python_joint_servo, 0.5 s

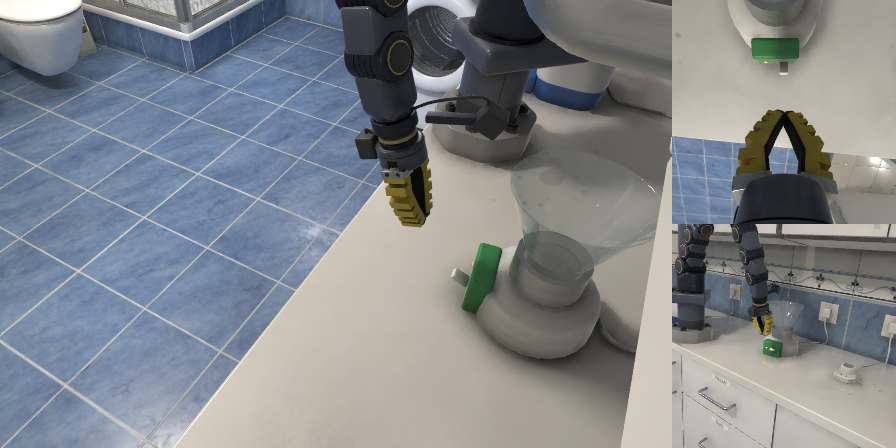R joints 48 13 12 29 0 10 -109, 265 -240 121, 22 25 -94, 73 -68 -1, 0. Camera 635 -440 499, -68 20 -70, 26 96 2
arm.servo_j([0.842, 0.225, 0.206, 0.501, -0.007, 0.182, -1.900])
arm.gripper.move(0.000)

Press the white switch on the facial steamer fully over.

arm.servo_j([0.749, 0.237, 0.243, 0.507, -0.032, 0.166, -1.957])
